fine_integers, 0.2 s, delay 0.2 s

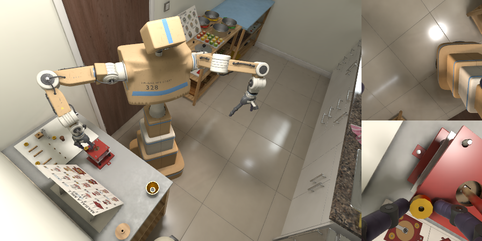R 209 -521 145, 0 0 -100, 40 92 0, 26, tips 0 -22 146, 0 21 147. L 385 414 402, 0 0 -100, 0 -100 0, 126, tips 0 75 146, 0 -74 147. Base. Camera 955 -293 1305, -54 29 -79, 34 93 10
20919,-52106,14469,6384,30754,31,2646,0,-2182,14586,0,2124,14667,38498,41429,40243,-31402,7,28,12610,0,7452,14604,0,-7407,14654,0,0,0

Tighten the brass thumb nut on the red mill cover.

20930,-52011,14454,-8292,30287,-2,2639,0,-2197,14585,0,2135,14662,38496,41431,40246,-31398,6,19,12610,0,7452,14604,0,-7407,14654,-1,-2,0
